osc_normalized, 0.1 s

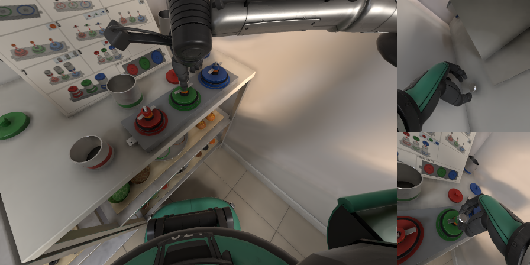R 497 -21 91, 7 0 -100, 100 -4 7, 18, tips 14 31 124, 24 63 125, 6 64 125, -10 43 56, -22 42 51. L 683 481 49, 16 14 -98, -70 72 -1, 38, tips 15 -20 124, 23 -73 125, 6 -73 125, -10 -40 66, -22 -39 60. Base. Camera 182 -11 351, 48 -10 -87, -14 -99 4

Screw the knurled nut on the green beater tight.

[0.000, 0.000, 0.000, 0.000, 0.000, 0.016, 0.94, -0.013, -0.047, 0.022, 0.006, 0.024, 0.011, 0.001, 0.024, 0.015, 0.000, 0.000, 0.000, 0.000, 0.000, 0.000, 0.000, 0.000, 0.000, 0.000, 0.000, 0.000, 0.20, 0.000, 0.000, 0.000, 0.000, 0.000, 0.000, 0.000, 0.000, 0.000, 0.000, 0.000, 0.000, 0.000, 0.000, 0.000, 0.000, 0.000, 0.000]
